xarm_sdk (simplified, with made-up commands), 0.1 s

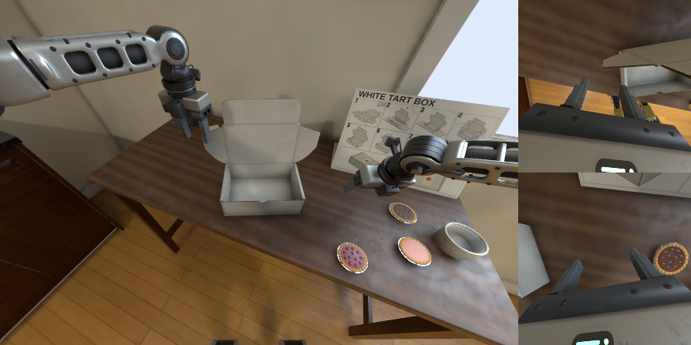R 451 -315 85, 36 0 -93, -1 -100 -1, 85. L 536 176 218, 2 -1 -100, -35 -94 0, 55. Base. Head 0 46. Camera 121 0 497, 70 0 -72, 0 -100 0
right.set_servo_cartesian([450.8, -315.1, 85.2, -179.6, -20.9, -0.9])
right.set_gripper_position(654)
left.set_servo_cartesian([535.7, 176.0, 218.4, 179.8, -1.2, -20.6])
left.set_gripper_position(427)
base.move(0.0, 0.0, 0.0)
head.move(0.0, 45.8)

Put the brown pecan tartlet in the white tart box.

right.set_servo_cartesian([435.0, -376.0, 78.5, -179.9, -20.5, -1.5])
right.set_gripper_position(697)
left.set_servo_cartesian([537.8, 180.0, 224.4, 179.7, 0.1, -22.3])
